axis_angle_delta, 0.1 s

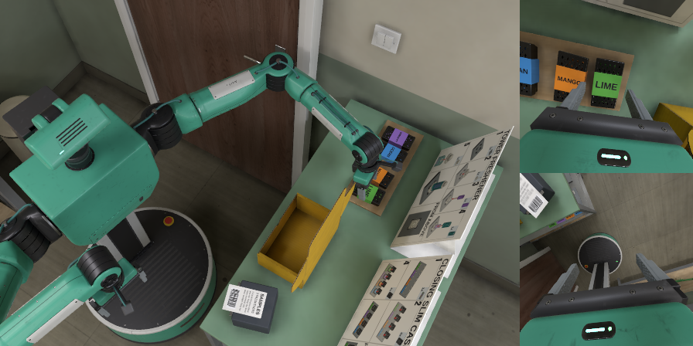R 395 -154 286, 0 0 -100, 0 -100 0, 110. L 605 616 60, 17 3 -98, 22 -97 1, 77. Base. Camera 932 -167 1567, -36 34 -87, 73 69 -3

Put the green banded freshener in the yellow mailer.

right position: 0.0 0.0 0.0
left position: 0.4 -0.1 -2.6; rotation: -0.08 -0.18 0.98 0.4
base: 0.0 0.0 0.0
